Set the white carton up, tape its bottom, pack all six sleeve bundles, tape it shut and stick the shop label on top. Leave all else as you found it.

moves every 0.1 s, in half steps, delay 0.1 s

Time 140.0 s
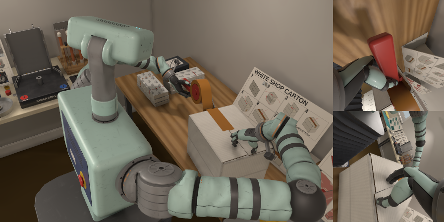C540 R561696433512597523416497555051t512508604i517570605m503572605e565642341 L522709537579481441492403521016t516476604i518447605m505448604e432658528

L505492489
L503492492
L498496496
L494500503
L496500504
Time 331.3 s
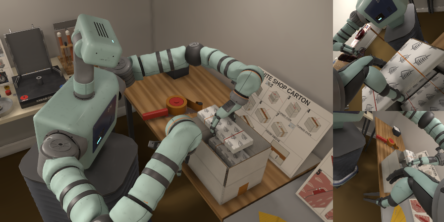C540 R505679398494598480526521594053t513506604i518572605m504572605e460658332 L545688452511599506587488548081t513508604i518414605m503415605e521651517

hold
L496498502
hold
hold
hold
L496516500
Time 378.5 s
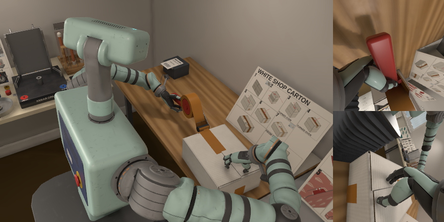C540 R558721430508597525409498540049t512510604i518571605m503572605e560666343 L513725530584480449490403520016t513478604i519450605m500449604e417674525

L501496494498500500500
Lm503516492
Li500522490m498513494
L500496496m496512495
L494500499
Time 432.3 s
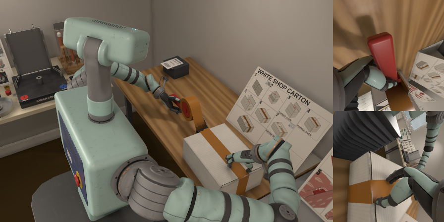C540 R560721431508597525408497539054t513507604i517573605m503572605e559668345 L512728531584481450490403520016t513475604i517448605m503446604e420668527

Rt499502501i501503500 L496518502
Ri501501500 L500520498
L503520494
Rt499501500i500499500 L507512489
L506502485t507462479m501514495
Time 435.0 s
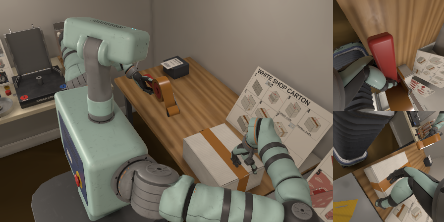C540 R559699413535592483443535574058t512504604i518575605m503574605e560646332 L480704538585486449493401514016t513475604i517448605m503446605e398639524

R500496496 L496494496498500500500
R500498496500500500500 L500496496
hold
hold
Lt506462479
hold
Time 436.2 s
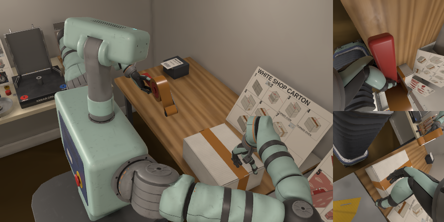C540 R559698412536591481445537575058t512504604i518575605m503574605e560645332 L478703538585486449493401515016t512475604i517448605m503446605e397637523

L500496498 B497512482
R496496500 B496518472
B496523463
B495529455
B494534447
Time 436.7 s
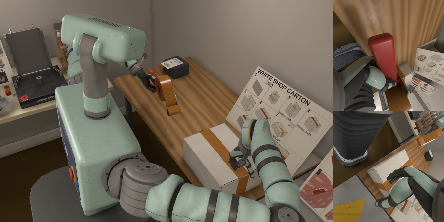C540 R554698407534591477453537580058t512504604i518575605m503574605e545645328 L487703540579487441494401515016t512475604i517448605m503446605e406637537

B493538440
B493542435
B493546429
B492548426
B492550423
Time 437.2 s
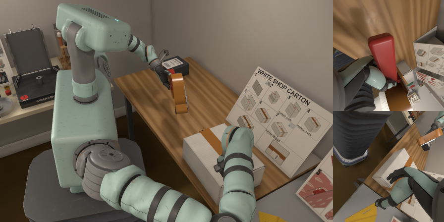C540 R540698399527591470474537589058t512504604i518575605m503574605e510645324 L507703545562486423498401516016t512475604i517448605m503446605e429638562

B492551421
B492551421
B493550421
B493549423
B493547427
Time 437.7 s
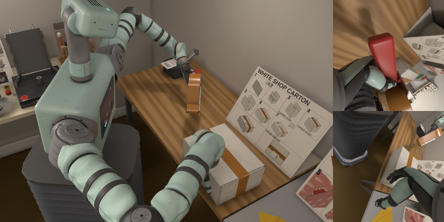C540 R521698395517591463502538593058t512504604i518575605m503574605e470645332 L533703543537486408503401516016t512475604i517448605m503446605e464638582

B493544431
B493541436
B493536443
Lt509462479 B494532451
B495527459
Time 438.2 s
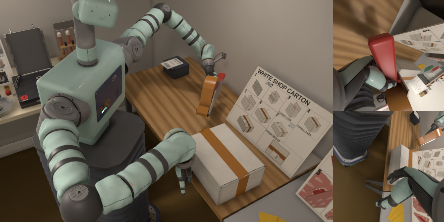C540 R505698395507591460524538589058t512504604i518575605m503574605e441645345 L553703536513486402507401515016t512475604i517448605m503446605e494637591

L498494496498500500500 B496521467
B497515475
B499509485
hold
hold
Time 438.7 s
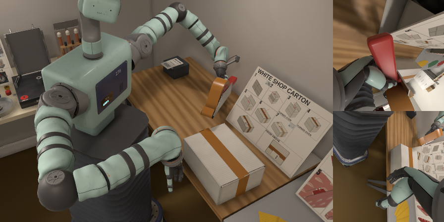C540 R499698396503591459533538587058t512504604i518575605m503574605e432645351 L561703532503486401508401514016t513475604i517447605m503446605e505637592

hold
hold
L496496502
hold
hold
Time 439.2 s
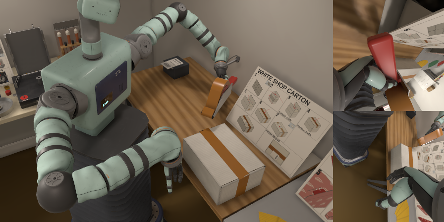C540 R499698396503591459533538587058t512504604i518575605m503574605e433645351 L561703532503486401508401514016t513475604i517447605m503446605e504638592

hold
L496494498500500502500
L491498505505502507500
L485500512510502513500
L480504522517504522500
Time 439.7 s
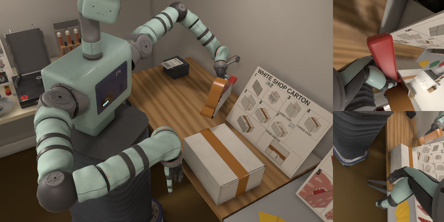C540 R499698396503591459533537587058t512504604i518575605m503574605e433645351 L560703532503489401512401511016t513475604i517447605m503446605e504636592

L475508529524506531500
L470512534530508537500
L468512536533510540500
L468512536533510542500t505462479
L468514536533508540500
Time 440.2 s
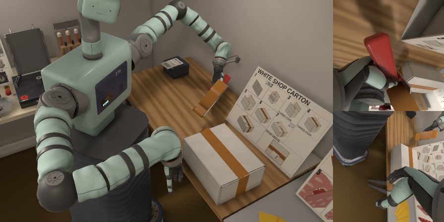C540 R499698396503591459533537587058t512504604i518575605m503574605e433645351 L553708542496516401542411483015t516475604i517447605m503448605e504635591

L468514536533508540500
L470516536533510542500t500463479m501511495
L470520534533510542500
L470522534533510540500
L470526534533510540500
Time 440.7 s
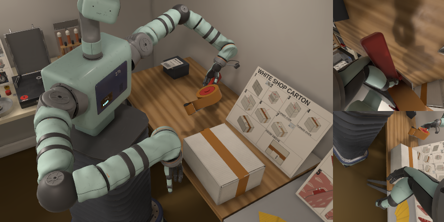C540 R499698396503591459533537587058t512504604i518575605m503574605e433645351 L544715553477542412569444455015t518475604i517447605m503449605e509642589

L469530532533510540500t498463479m501510495
L469532532531510541500
L469534530531508539500
L475546525526506531500
L482556518519506522500t497463480m500509496
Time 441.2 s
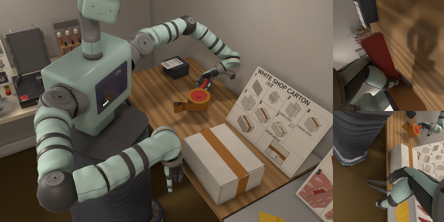C540 R499698396503591459533538587058t512504604i518575605m503574605e432645351 L536726563453554430578488438015t518475604i517447605m505449605e517654582

L487562510510504515500
L492560503
L494550499500502502500t496463480
L494536499
L496522498
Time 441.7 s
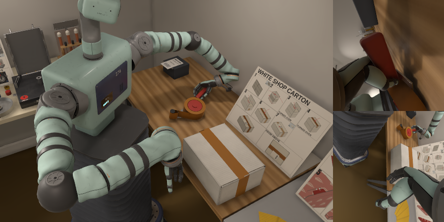C540 R499698396503591459533538587058t512504604i518575605m503574605e432645351 L534742565446554435577501436015t515475604i517447605m505447605e521668574

L498514498500500498500m500512495
L498506498
hold
hold
Rt500501500i500499500 L496496498502500498500t500472488i500519493m500510496
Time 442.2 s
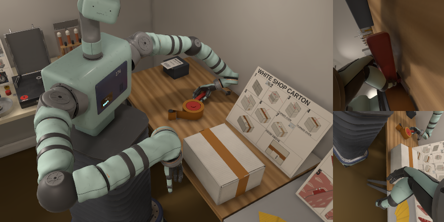C540 R499698396503591459533537587058t512504604i518575605m503574605e432645351 L534745565446554435577500436016t512474604i517447605m505446605e521670572

Rt501507500i500495500m500498500 Lt500490497i500507498m500504499
Rt500502500i500498500 Lt500501500i499500500m500499500
Rt501508500i500494500m500497500 Lt500501500i498499500
Rt500498500i500501500m500499500 Lt500501500i499498500m500498500
Lt500501500i500498500m500498500
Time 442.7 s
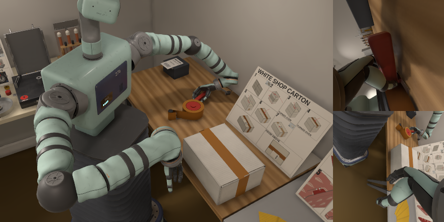C540 R499698396503591459533537587051t513508604i518571605m503572605e433645351 L534745565446555436577500436020t513477605i517445605m505445606e521670573

Rm500501500 Lt500506500i500494500m500494500
Lt500510499i500490500m499491500
L498496500t500508500i500492500m499494500
Lt500504500i500497500
hold
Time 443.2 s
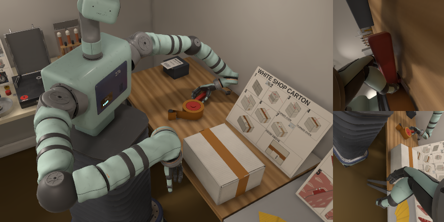C540 R499698396503591459533537587054t513506604i518572605m503573605e433645351 L534745565446555436577500436037t513486605i517436605m504436606e521670573

Lt500499500
hold
Li501500500
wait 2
L496494498
R497498494 L496484498
R496496484 L498472498
R495496470 L498446498
R493498459 L500424496500498496500
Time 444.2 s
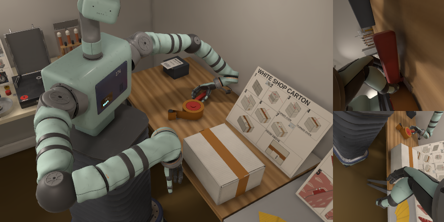C540 R499698393503591459533537587054t513506604i518572605m503573605e430645351 L534741565446555436577500436037t513485604i518436605m504436606e521664576

R494498450 L508422483498492484500
R494496448 L516432468498486470500
R494496448 L527448455499480456500
R494498448 L536462443500476446500
R494498448 L541468439499472440500
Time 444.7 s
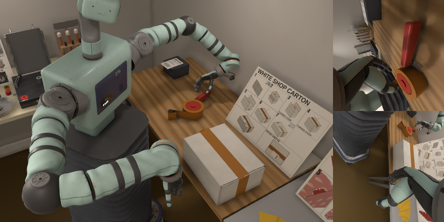C540 R498698380503591460533537587054t513506604i518572605m503573605e424644349 L540725556471566431580478445037t513485604i518436605m504436606e511646587

R494496448 L541470437497470438500
R494496450 L541472437497470438500
R496498450 L541474437497472440500
R496498450 L541474437499472438500
R494496450 L541476437499470438500
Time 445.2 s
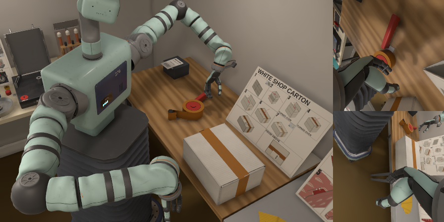C540 R497698366503592460533537587054t513506604i518572605m503573605e420643349 L554718539528566430566434465037t513485604i518436605m504436606e503631591

R494496452 L537478439497472442500
R495498454 L535478441495476444500
R497498454 L530482448496480452500
R496496452500502500500 L523484459496484462500
R496496452 L515488476497490476500
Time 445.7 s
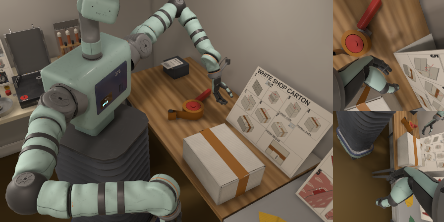C540 R496698354503592460533537587054t513506604i518572605m503573605e418642348 L564713525568543440536410476037t513485604i518436605m504436606e504632591

R494496452 L505494491
R493496459498500498500
R495496470
R498496484
R499496494
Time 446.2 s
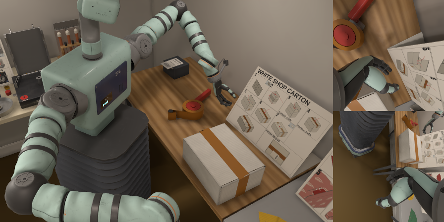C540 R496697341503591460534537587054t513506604i518572605m503573605e418642348 L567712522574535443527406479037t513485604i518436605m504436606e505635591

hold
hold
hold
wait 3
L500498502 B500500501
B500498506
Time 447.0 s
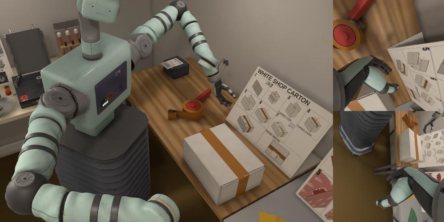C540 R496697341503591459533537587054t513506604i518572605m503573605e418642348 L567712522574535443527406479037t513485604i518436605m504436606e505635591

B500495515
L496496498 B499492525
B499489534
B499487543
B499484552
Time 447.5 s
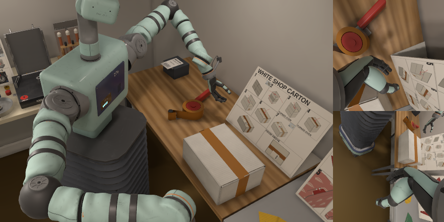C540 R508697346508591460524537590054t513506604i518572605m503573605e430642344 L559712533580535451529406482037t513485604i518436605m504436606e490635595

B499482559
B499480564
B499478569
B499477574
B500476577
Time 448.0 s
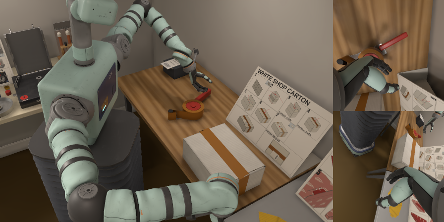C540 R535697361518591463501537593054t513506604i518572605m503573605e460642340 L537712556590535473533406490037t513485604i518436605m504436606e455635598

B500475579
B499475580
B499475579
B499476577
B499477573
